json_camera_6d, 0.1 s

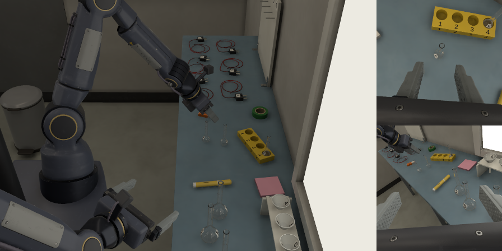R -80 162 893, 50 -23 84, 79 52 -32, 110. L 75 -37 1376, 50 54 68, 43 52 -73, 43. Camera 956, 0 -79 -61
{"right": {"position": [-0.080, 0.162, 0.893], "rotation": [0.360, -0.821, -0.444, 0.789, 0.521, -0.324], "gripper": 0.110}, "left": {"position": [0.075, -0.037, 1.376], "rotation": [0.748, -0.663, -0.032, 0.432, 0.523, -0.735], "gripper": 0.043}}

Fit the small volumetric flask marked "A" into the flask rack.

{"right": {"position": [-0.080, 0.162, 0.893], "rotation": [0.359, -0.821, -0.445, 0.790, 0.521, -0.324], "gripper": 0.110}, "left": {"position": [0.097, -0.032, 1.386], "rotation": [0.758, -0.652, 0.004, 0.464, 0.535, -0.706], "gripper": 0.043}}
